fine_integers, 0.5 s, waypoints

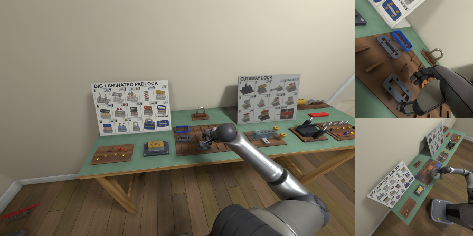R 376 -384 46, 0 0 -100, 90 -43 0, 49, tips 12 8 105, 20 70 105, 5 70 105, -8 34 55. Base. Head -32 40. Camera 122 -48 543, 65 -41 -64, -53 -85 0
37634,-38361,4631,-26531,-16781,-37,4947,1212,811,10452,2015,7024,10520,510,7013,10525,-845,3353,5522,0,0,0,-5592,6966

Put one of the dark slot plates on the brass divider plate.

37764,-38287,2091,-26537,-16778,-25,4939,1224,807,10449,2014,7044,10520,504,7004,10530,-848,3353,5532,-9,-7,2,-5564,6966
